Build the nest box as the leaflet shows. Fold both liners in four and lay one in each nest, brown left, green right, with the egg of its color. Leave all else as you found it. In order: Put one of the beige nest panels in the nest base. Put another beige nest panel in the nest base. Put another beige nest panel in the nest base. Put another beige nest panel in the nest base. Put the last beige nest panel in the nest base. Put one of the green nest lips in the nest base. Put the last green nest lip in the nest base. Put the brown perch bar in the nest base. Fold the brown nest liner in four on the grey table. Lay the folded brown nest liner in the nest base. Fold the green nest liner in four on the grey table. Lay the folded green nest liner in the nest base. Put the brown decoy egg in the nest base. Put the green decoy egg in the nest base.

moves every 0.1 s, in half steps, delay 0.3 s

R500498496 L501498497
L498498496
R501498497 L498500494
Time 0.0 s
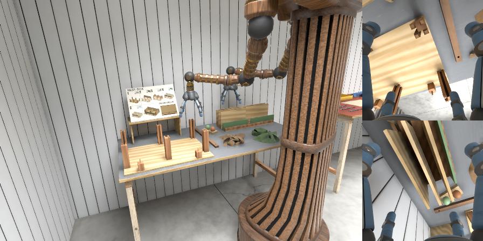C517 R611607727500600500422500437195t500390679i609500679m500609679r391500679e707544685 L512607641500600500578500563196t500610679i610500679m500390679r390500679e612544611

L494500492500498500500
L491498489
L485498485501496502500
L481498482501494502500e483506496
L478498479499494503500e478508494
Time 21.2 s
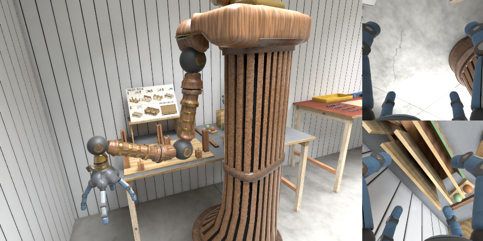C517 R613609730500600500409500458147t500413679i580500679m500580679r420500679e676554648 L406653441500600500480500598196t500610679i610500679m500390679r390500679e493615488

R496502500500518500500t500509500i488500500m500488500r512500500
R496502502500518500500t500509500i488500500m500488500r512500500
R498502501500518500500t500511500i487500500m500487500r513500500
R498502501501518502500t500512500i487500500m500487500r513500500e496502502
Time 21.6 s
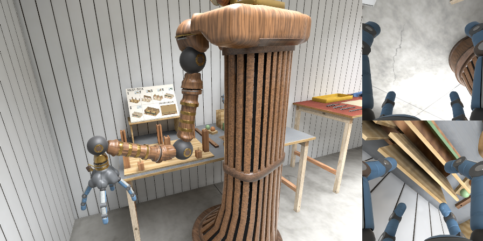C517 R612610730500600500404500472122t500424679i566500679m500566679r434500679e674556648 L406653441500600500480500598196t500610679i610500679m500390679r390500679e493615488

R498500501501518502500t500512500i487500500m500487500r513500500
R498500501500518500500t500513500i487500500m500487500r513500500
R496502502500518500500t500513499i487500499m500487499r513500499
R496502502502518499500t500513499i486500499m500486499r514500499
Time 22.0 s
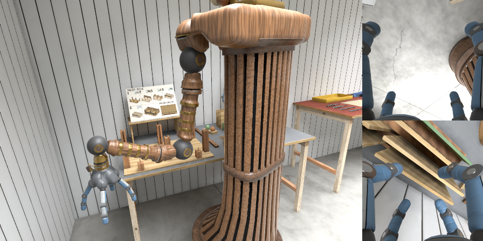C517 R612610731500600500401500487089t500440679i549500679m500549679r451500679e673557648 L406653441500600500480500598196t500610679i610500679m500390679r390500679e493615488

R498502501502518499500t500513500i488500500m500488500r512500500
R498502501500516500500t500512500i495500500m500495500r505500500
R498502501500516500500t500512500i496500500m500496500r504500500
R496502502500518500500t500502499i495500498m500495498r505500498e496496506
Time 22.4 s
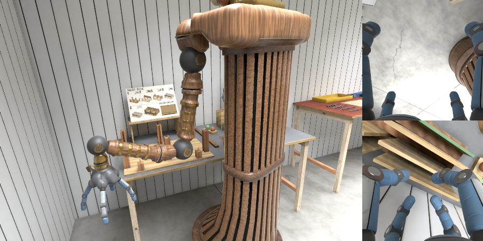C517 R611611732500600500400500499060t500455679i535500679m500535679r465500679e672558649 L406653441500600500480500598196t500610679i610500679m500390679r390500679e493615488

R496502502500518500500t500510495i480500491m500480491r520500491e500488506
R498500501500518500500t500504500i499500500m500499500r501500500e501486508
R497502499500518500500t500501502e500490506
R498502501500518500500t500499502
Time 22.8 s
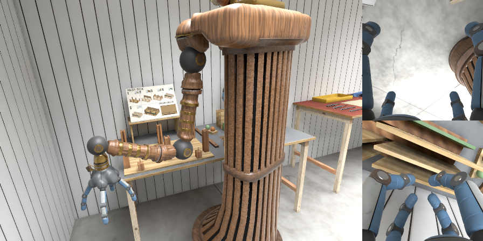C517 R610612733500600500401500513042t500466678i527500678m500527678r473500678e671559649 L406653441500600500480500598196t500610679i610500679m500390679r390500679e493615488

R496500502500518500500t500505498i493500497m500493497r507500497
R496502502500518500500t500502500i502500501m500502501r498500501
R498502501502518499500
R498502501502518499500
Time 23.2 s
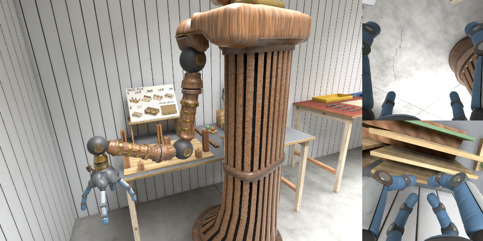C517 R610613733500600500404500526037t500470678i527500678m500527678r473500678e671557650 L406653441500600500480500598196t500610679i610500679m500390679r390500679e493614488

R498500501500518500500
R497500499500516500500
R497500499500512500500
R497500499500508500500
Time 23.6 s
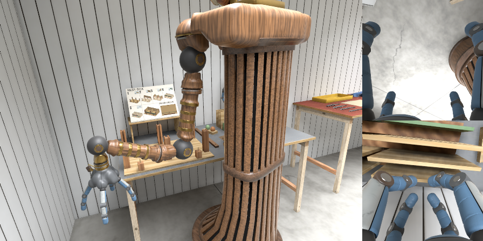C517 R609614734500600500408500540037t500471679i528500679m500528679r472500679e669559650 L406653441500600500480500598196t500610679i610500679m500390679r390500679e493614488

hold
hold
hold
hold
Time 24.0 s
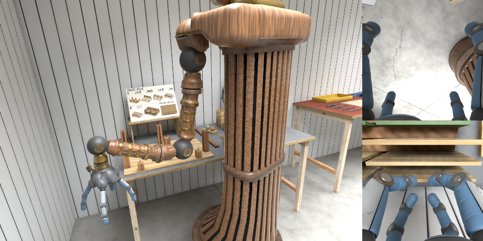C517 R609614735500600500412500547037t500471679i528500679m500528679r472500679e668560650 L406653441500600500480500598196t500610679i610500679m500390679r390500679e493614488

hold
hold
hold
R501498497
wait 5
R500496496
hold
hold
hold
Rt500502500i497500499m500497499r503500499
R499500498t500509496i486500493m500486493r514500493
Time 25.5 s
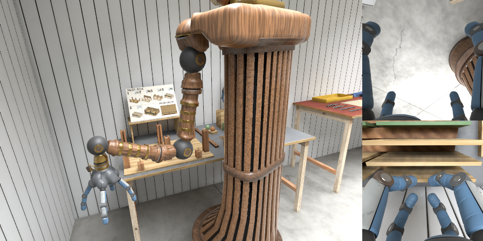C517 R609614734500600500412500547037t500471679i528500679m500528679r472500679e668560650 L406653441500600500480500598196t500610679i610500679m500390679r390500679e493614488

R499504498t500502499i496500498m500496498r504500498
R499506498t500508496i488500494m500488494r512500494
R497508499t500497503i506500504m500506504r494500504
R498508501t500502499i497500499m500497499r503500499e499498503
R500508500t500495503i508500504m500508504r492500504e501498502
R500508500e500500500
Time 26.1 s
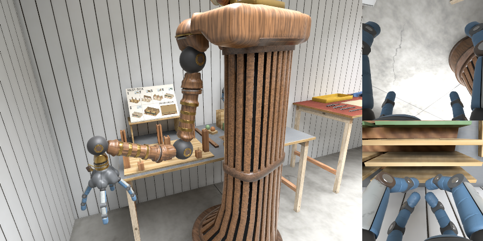C517 R609615734500600500412500547023t500477676i520500675m500520675r480500675e668561650 L406653441500600500480500598196t500610679i610500679m500390679r390500679e493614488

R499510498i506500503m500506503r494500503
R497510499
R497508499
R499508498
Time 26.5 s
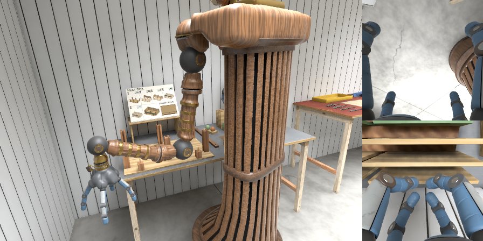C517 R609618735500600500412500547029t500475678i524500678m500524678r476500678e668561650 L406653441500600500480500598196t500610679i610500679m500390679r390500679e493615488

R499508498
R499508498
R499508498
R500510500
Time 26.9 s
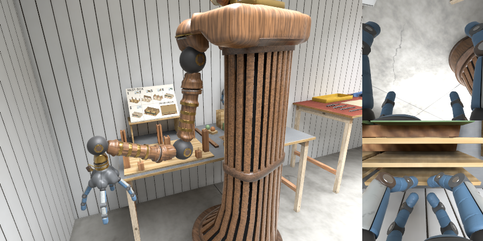C517 R608620735500600500412500547032t500474679i526500679m500526679r474500679e667562650 L406653441500600500480500598196t500610679i610500679m500390679r390500679e493615488

R500510500
R499510498
R499508498
R501508497
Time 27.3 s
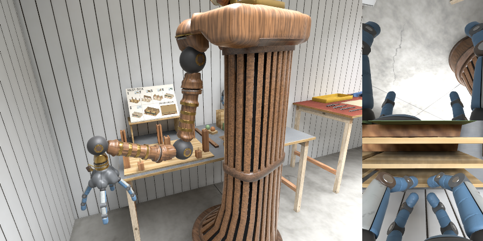C517 R608623736500600500412500547032t500474679i526500679m500526679r474500679e666562650 L406653441500600500480500598196t500610679i610500679m500390679r390500679e493615488

R501508497
R501510497
R499510498
R499508498
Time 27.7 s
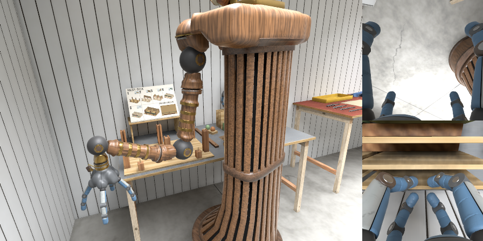C517 R608625736500600500412500547032t500474679i526500679m500526679r474500679e666563650 L406653441500600500480500598196t500610679i610500679m500390679r390500679e493615488

R501508497
R501508497
R501508497
R499506498
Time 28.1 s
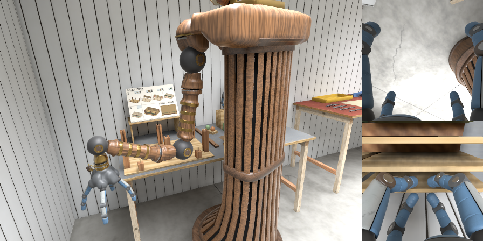C517 R608628736500600500412500547032t500474679i526500679m500526679r474500679e665565649 L406653441500600500480500598196t500610679i610500679m500390679r390500679e493615488

hold
R498500496
hold
R501498497
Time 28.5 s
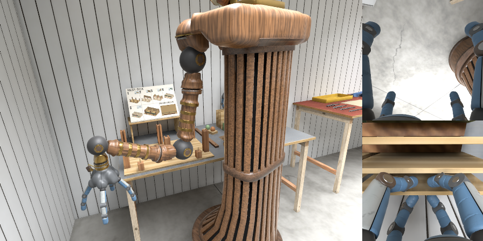C517 R608630736500600500412500547032t500474679i526500679m500526679r474500679e665565649 L406653441500600500480500598196t500610679i610500679m500390679r390500679e493615488

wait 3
Rt500505500i495500500m500495500r505500500
hold
Rt500506500i495500500m500495500r505500500
Rt500506500i495500500m500495500r505500500
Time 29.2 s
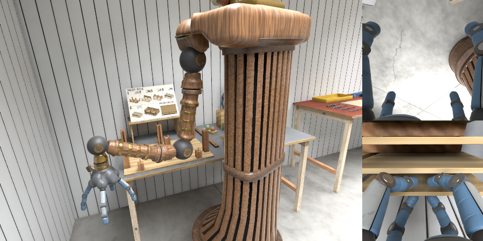C517 R608630736500600500412500547032t500474679i526500679m500526679r474500679e665566649 L406653441500600500480500598196t500610679i610500679m500390679r390500679e493615488

Rt500506500i495500500m500495500r505500500
Rt500506500i494500500m500494500r506500500
Rt500500499i494500499m500499499r501500499
Rt500512493i484500491m501483490r517499490
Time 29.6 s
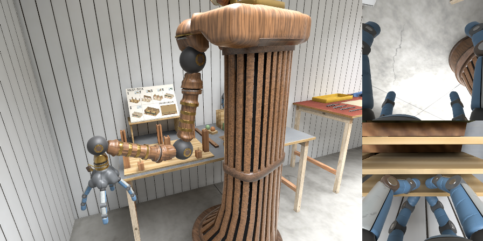C517 R608630736500600500412500547020t500481679i521500679m500521679r479500679e665566649 L406653441500600500480500598196t500610679i610500679m500390679r390500679e493615488

Rt500523485i469501478m501467477r533499477
Rt500531478i460502466m502458466r542498466
Ri465504471m505461469r539495469
Ri467505473
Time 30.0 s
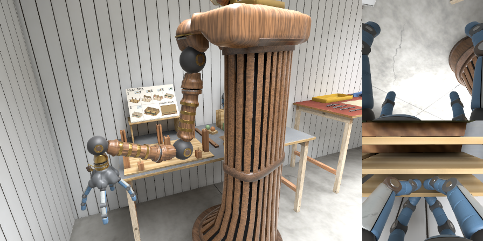C517 R608630736500600500412500547014t500484679i515499679m499517679r482501679e665566649 L406653441500600500480500598196t500610679i610500679m500390679r390500679e493615488

Rt500527480i468506473r538493469
hold
hold
Ri468507474m506462469r538491469
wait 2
Rt499527480i468508474m507462469r538490469
hold
R501494497t499527480i468509474r538489469
hold
Rt499527480i468510474m508462469r538488469
R498494496t499528480i468511474
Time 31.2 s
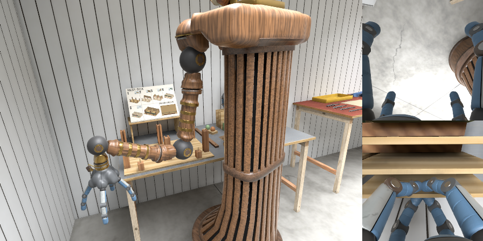C517 R608630736500600500412500547008t500487677i511497676m497514677r486504677e665566649 L406653441500600500480500598196t500610679i610500679m500390679r390500679e493615488

R498492496t499528480r538487469
R499484498t498528480
R501476497t498528480i468512475m509462469r538486469
R501470497t498528480
R501462497t498528479i469513474r538485468
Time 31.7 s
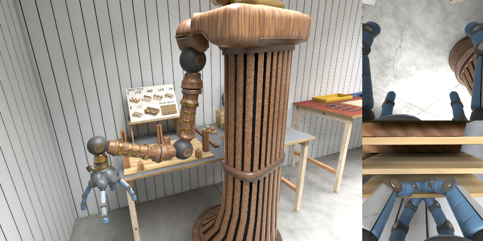C517 R608630736500600500412500547008t500487677i511497676m497514677r486504677e665566649 L406653441500600500480500598196t500610679i610500679m500390679r390500679e493615488

R499456498t498528479e508480509
R499452498t498528479m510462469r538484468e509476511
R501442497500498500500t498528480i468514475e507476512
R500430496t498528480r538483468e508468514
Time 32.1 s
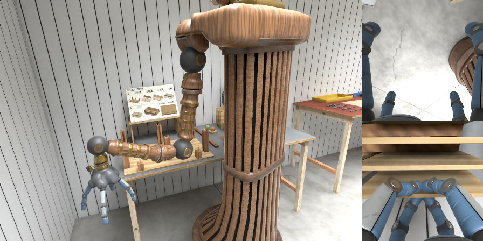C517 R608624736500600500412500547008t500487677i511497676m497514677r486504677e666564649 L406653441500600500480500598196t500610679i610500679m500390679r390500679e493615488

R498424496t498528480i469515475e519446520
R501420497t498528479r538482468e532420524
R501418497t498528479i469516474e528416525
R501418497t497528479e522418521
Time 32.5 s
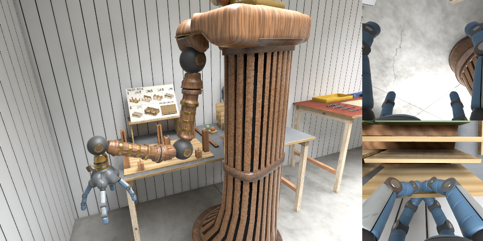C517 R608612736500600500411500546008t500487677i511497676m497514677r486504677e668558652 L406653441500600500480500598196t500610679i610500679m500390679r390500679e493615488

R498420496t497528479i469517474m511462468r538481467e519422518
R498422496t497528479e516420517
R500432496t497528479r538480467e514424513
R501442497t497528479i469518474m511462469e508444509
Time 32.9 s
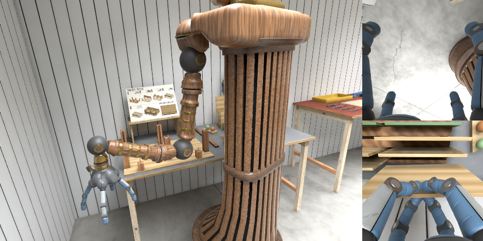C517 R608595736500600500411500546008t500487677i511497676m497514677r486504677e674541656 L406653441500600500480500598196t500610679i610500679m500390679r390500679e493615488

R501462497t497528479m512462469r538479467e500472506
R499480498t497528479i469519474
R499490498t497528479
Rt497528479r538478467
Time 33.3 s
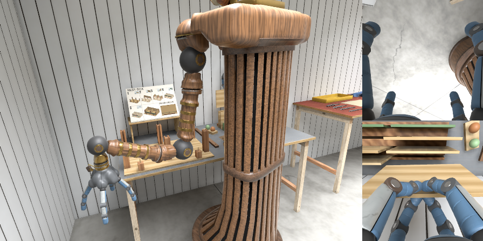C517 R608581735500600500411500546008t500487677i511497676m497514677r486503677e677526659 L406653441500600500480500598196t500610679i610500679m500390679r390500679e493615488

Rt497528479i469520474
Rt497528479m513462469
Rt497528479i469521474
Rt496528479m513462468
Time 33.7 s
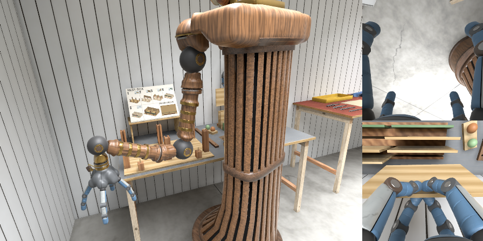C517 R608579735500600500411500546008t500487677i511497676m497514677r486503677e677524659 L406653441500600500480500598196t500610679i610500679m500390679r390500679e493614488

Rt496528478
Rt496528478i469522474
Rt496528479m514462468
Rt496528479
R500496496t496528479
Rt496528479
Rt496528479
Rt496528479m515461468
Rt496528479
Rt496528479
R498496496t496528479
R497496493t496528479
R493496488t496528479
R487496479t495528479m516461468
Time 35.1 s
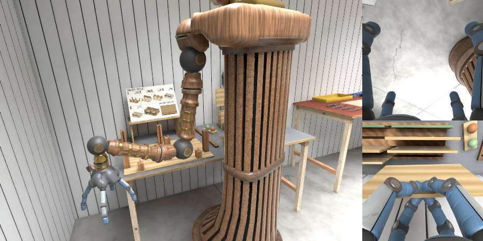C517 R608579735500600500411500546008t500487677i511497676m497514677r486503677e677525659 L406653441500600500480500598196t500610679i610500679m500390679r390500679e493614488

R475496467t495528479e506492498
R463496453500502500500t495528479e510474498
R452496438t495528479e506478500
R443496426t495528479e502498499
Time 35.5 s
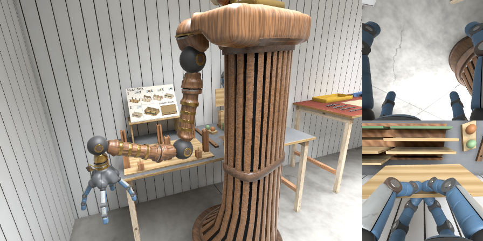C517 R606579733500600500411500546008t500487677i511497676m497514677r486503677e678525659 L406653441500600500480500598196t500610679i610500679m500390679r390500679e493614488

R438496420501500502500t495528479e494510502
R434496417t495528479m517461467e488512507
R432496416500502500500t495528479e483514511
R432498416t495528479e480486519
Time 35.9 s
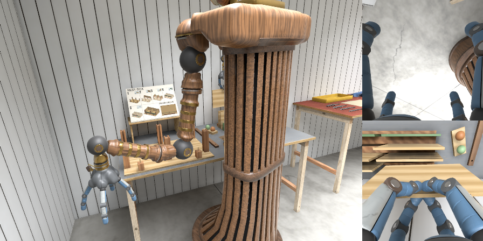C517 R594579719500600501412500547008t500487677i511497676m497514677r486503677e679523658 L406653441500600500480500598196t500610679i610500679m500390679r390500679e493615488

R431498414t495528479e480464524
R431496414t495529479e472476527
R430496417499500503500t495529479e460500528
R431498419t495528479e454508530
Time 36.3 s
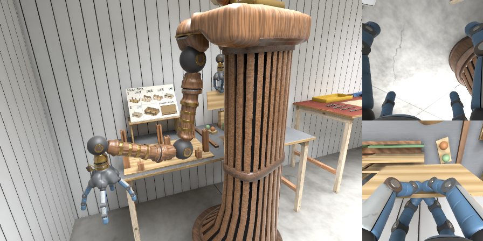C517 R581579703500600502412499548008t500487677i511497676m497514677r486503677e676522661 L406653441500600500480500598196t500610679i610500679m500390679r390500679e493614488

R428498422t494529479m518461467e443508535
R425498430500502500500t494529479e430508540
R418498439t494529479e423504543
R412498446t494529478e412502544
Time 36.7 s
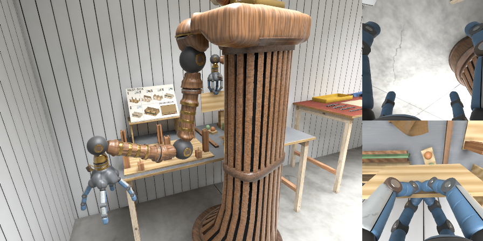C517 R566579685499600502412499548008t500487677i511497676m497514677r486503677e669520667 L406653441500600500480500598196t500610679i610500679m500390679r390500679e493614488

R407496455t494529478e401502542
R403498461t494529478e395502538
R400498464t494529478e392504533
R401498466t494529478e392500526
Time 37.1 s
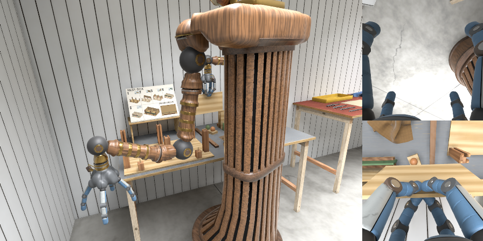C517 R545579671500600502413499549008t500487677i511497676m498514677r486503677e646521678 L406653441500600500480500598196t500610679i610500679m500390679r390500679e493614488

R424498474t494529478m519461467e418500517
R466498486t494529478e464500507
R497496497t494529478m519461466
Rt494529478
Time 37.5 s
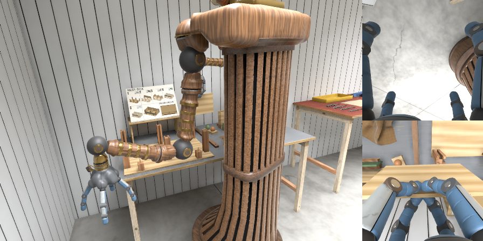C517 R526579664500600502413499549008t500487677i511497676m498514677r486503677e627521683 L406653441500600500480500598196t500610679i610500679m500390679r390500679e493614488

Rt494529478
Rt494529478
Rt494529478
R503500501t494529478
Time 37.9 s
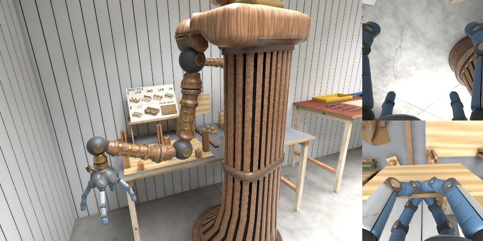C517 R521579662500600502413499549008t500487677i511497676m498514677r486503677e622520684 L406653441500600500480500598196t500610679i610500679m500390679r390500679e493614488

Rt493529478
R504498500t493529478m520461466
Rt493529478
Rt493529478i468522473
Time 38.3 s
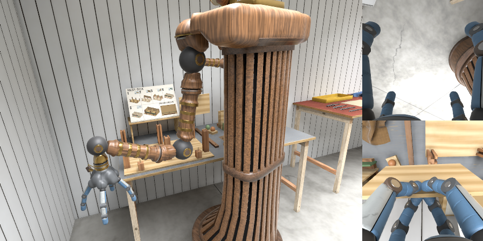C517 R521579663500600502413499549008t500487677i511497676m498514677r486503677e623521684 L406653441500600500480500598196t500610679i610500679m500390679r390500679e493614488

R497498497t493529478
R461498486t493529478
R422498474t493529478
R399498467t493529478e392498507
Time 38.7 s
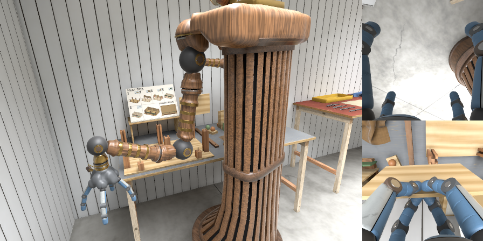C517 R521580663499600502413499549008t500487677i511497676m498514677r486504677e623521684 L406653441500600500480500598196t500610679i610500679m500390679r390500679e493614488

R396498466t493529478e390492501
R401496466501500502500t493529478e394492495
R403496465t493529477e398494489
R402496468t493529477e397498483
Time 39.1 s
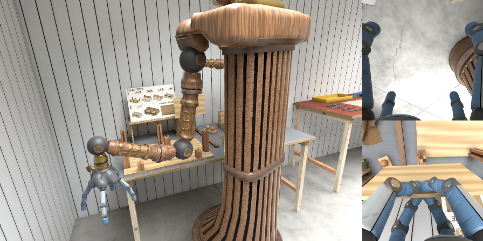C517 R507580659500600501413499549008t500487677i511497676m498514677r486504677e607521685 L406653441500600500480500598196t500610679i610500679m500390679r390500679e493614488

R402496468t493529477e397494478
R402498468t493529478m521461466e400494473
R400496469t493529478e402492468
R402496468t493529478e404492463
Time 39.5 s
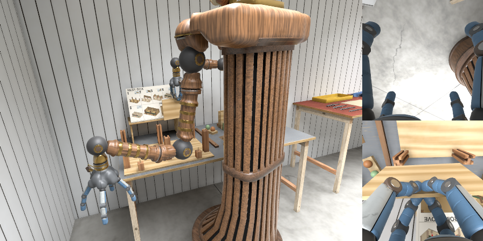C517 R484580651500600501413499549008t500487677i511497676m498514677r486504677e583519683 L406653441500600500480500598196t500610679i610500679m500390679r390500679e493614488

R402498470t493529478e406494457
R402498470t493529478e405494451
R402496468t493529478e408490446
R402496468t493529478e410488440
